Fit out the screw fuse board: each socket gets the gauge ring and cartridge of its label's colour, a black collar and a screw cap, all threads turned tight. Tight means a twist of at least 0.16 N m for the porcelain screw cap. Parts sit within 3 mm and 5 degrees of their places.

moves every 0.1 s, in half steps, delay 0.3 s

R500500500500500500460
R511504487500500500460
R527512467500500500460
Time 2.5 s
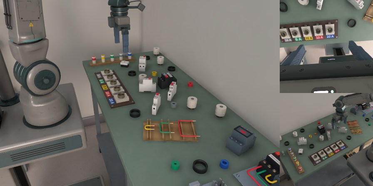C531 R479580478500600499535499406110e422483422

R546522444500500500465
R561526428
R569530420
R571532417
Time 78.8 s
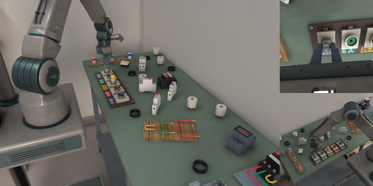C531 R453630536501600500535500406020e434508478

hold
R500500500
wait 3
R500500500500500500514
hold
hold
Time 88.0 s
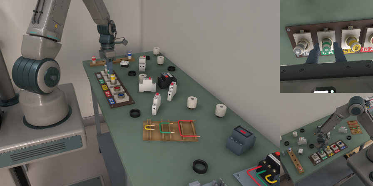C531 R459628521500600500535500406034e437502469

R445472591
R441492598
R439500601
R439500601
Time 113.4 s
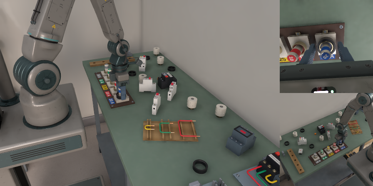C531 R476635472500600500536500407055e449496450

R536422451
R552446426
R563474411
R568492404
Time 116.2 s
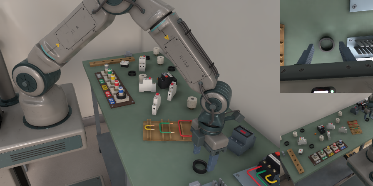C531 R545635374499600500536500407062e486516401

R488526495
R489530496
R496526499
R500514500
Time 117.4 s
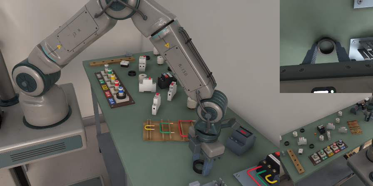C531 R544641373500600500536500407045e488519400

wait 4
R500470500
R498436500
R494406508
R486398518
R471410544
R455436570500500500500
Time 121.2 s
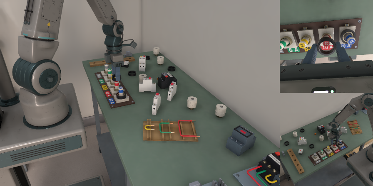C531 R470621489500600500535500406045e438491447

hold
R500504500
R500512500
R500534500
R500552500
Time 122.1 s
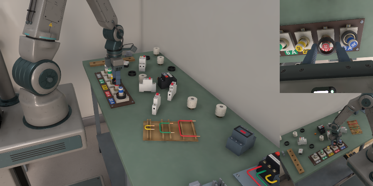C531 R471627488500600500535500406045e441494452

R500514500
hold
hold
R500500500500500500510
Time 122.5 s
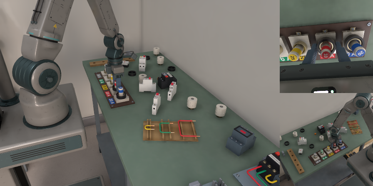C531 R471635488500600500535500406045e445498457

hold
hold
hold
R502496500
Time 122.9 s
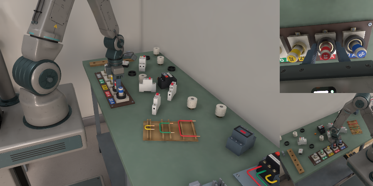C531 R470636488500600500535500406055e445498457

R502470501
R505440505500500500507
R519416518
R539414534501500498500
R565438557501500496500
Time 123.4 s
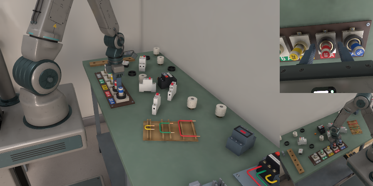C531 R471632489500600500535500406062e444497456

R580468569503500495500
R589490580503500495500
R591498579503500493500
R591500579503500493500
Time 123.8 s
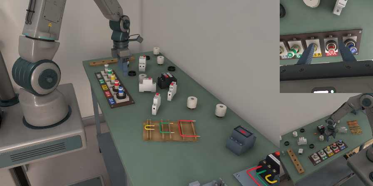C531 R480617497502600501535500406062e440493450

R591502581503500493500
R591500581503500493500
R589500582503500493500
R589500580503500493500
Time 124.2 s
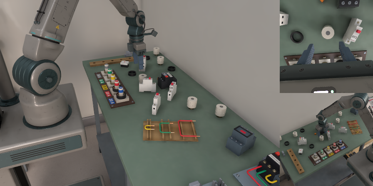C531 R499616513506600502535500406062e449501460

R591500579503500493500
R591500579504500493500
R591500579
R588506578503500495500
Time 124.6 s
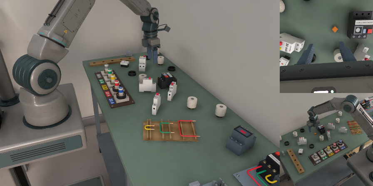C531 R518616530510599503535499406062e458513470

R583512575503498493500
R566542561504498493500
R549574544
R528582524
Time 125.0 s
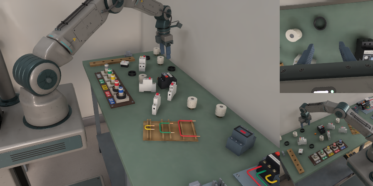C531 R536617546513599504535499406062e469532480

R513570511
R501538504501500498500
hold
R500500500
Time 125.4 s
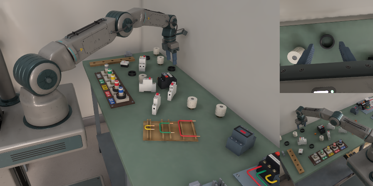C531 R545631554515599506536500407062e476557486

hold
hold
hold
R501514498
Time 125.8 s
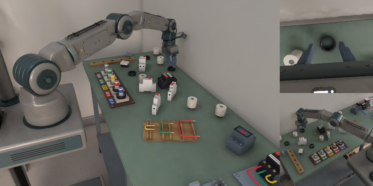C531 R545634554516598506536500407062e476559487

R503526493
R503532493
R501522498
R500512500
hold
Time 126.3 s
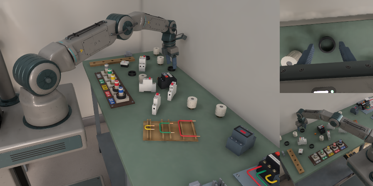C531 R545637553516598506536500407062e477560487

hold
R500500500500500500460
R500500500500500500460
R500500500500500500460
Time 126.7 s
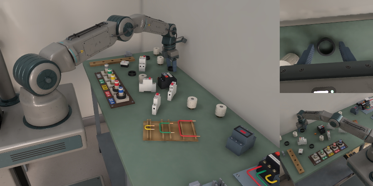C531 R545640553516598506536500407062e477561487

R500500500500500500490
R500500500500500500490
R500500500500500500490
hold
hold
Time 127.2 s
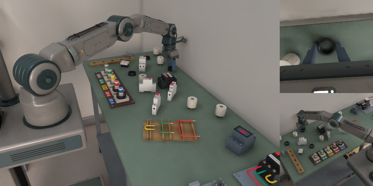C531 R545640553516598506536500407044e477562487

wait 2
R500472500
R498442499
R493412497
R484404493
R459410485
R432430473
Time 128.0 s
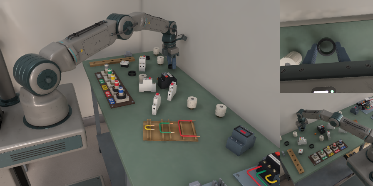C531 R545635553516598506536500407044e477558486

R411458463
R403482461
R398498458
R396500459
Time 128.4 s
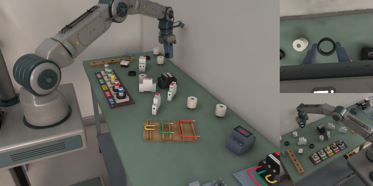C531 R537617550517598507536500407044e470538483

R396500459
R396502459
R396502459
R396500461
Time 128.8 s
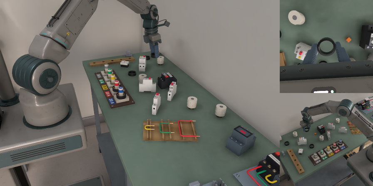C531 R517615542517598507536500407044e457518477

R398500460
R398500460498502500500
R398500460
R396500461
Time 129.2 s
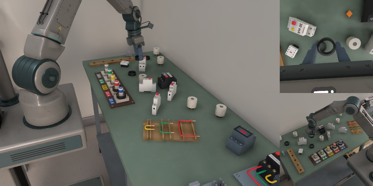C531 R495615534517598507536500407044e444506471

R398504460
R405510463
R434524474
R466532487
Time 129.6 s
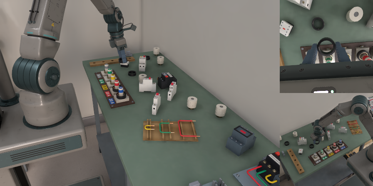C531 R474615526517598506535500406044e433499465

R489526496
hold
hold
hold
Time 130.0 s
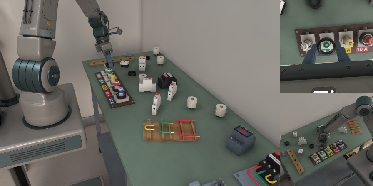C531 R460619521517598506535500406044e426496463

hold
hold
hold
R500504498
R500512498
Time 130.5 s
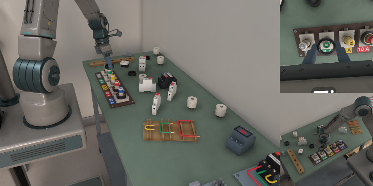C531 R459621521516598506535500406044e426497464

R500534498
R500552498
R500554500
R500544500
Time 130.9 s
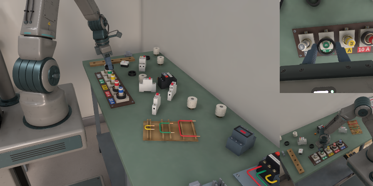C531 R459622521517598506535500406044e426497464

R500534500
R500526498
R500514498
hold
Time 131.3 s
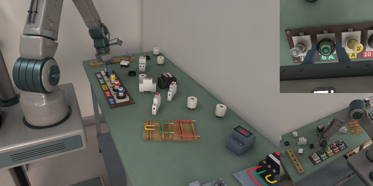C531 R459633520516598506535500406044e427502471

R500502500
hold
R500502500500500500511
hold
hold
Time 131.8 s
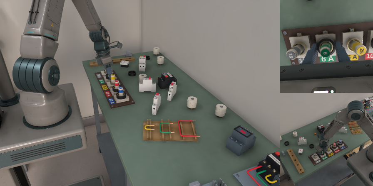C531 R459635520516598506535500406044e428503473

hold
R500494500
R502470501
R505440503500500500507
R522418513499500504500
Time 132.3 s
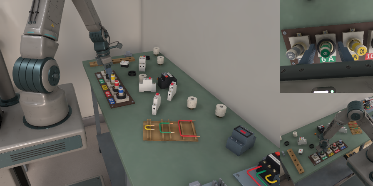C531 R459635520516598506535500406055e428504474

R541416527497500507500
R568440544496500511500
R583468554495500514500
R592496560493500516500
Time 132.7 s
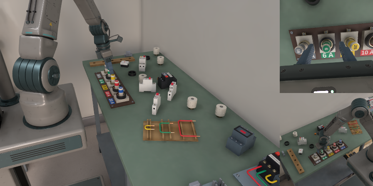C531 R461625521516599506535500406062e428499467

R588518559493500516500
R568552546497500513500
R546580530497500507500
R522582515
